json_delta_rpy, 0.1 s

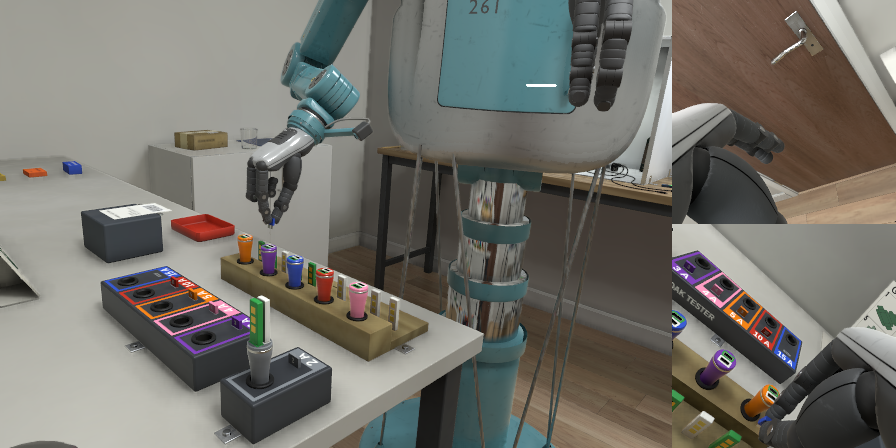R 288 -308 103, 10 -5 -99, 87 -47 11, 0, tips 15 38 124, 17 52 125, 7 44 67. L 463 92 310, 0 0 -100, -100 0 0, 96, tips 15 12 123, 21 -106 124, 4 -106 125. Base. Camera 947 70 313, -89 -36 -28, -39 92 4

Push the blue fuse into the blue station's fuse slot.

{"right": {"position": {"x": 21.4, "y": -12.6, "z": 1.2}, "rotation": {"roll": 0.1, "pitch": 0.1, "yaw": 0.0}, "middle": {"middle_x": 0.0, "middle_y": 0.0, "middle_z": -1.4}}}
